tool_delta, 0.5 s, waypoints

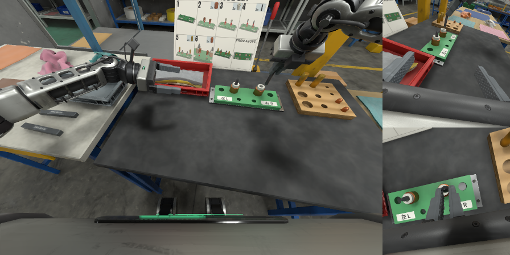R 295 250 421, 9 88 46, 98 0 -18, 11. L -50 267 392, 98 21 7, 7 0 -100, 110. Base. Head 0 55. Camera 1204, 0 82 57, 100 0 0

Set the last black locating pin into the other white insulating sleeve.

R498487502500500500496 L500500500 B500500500
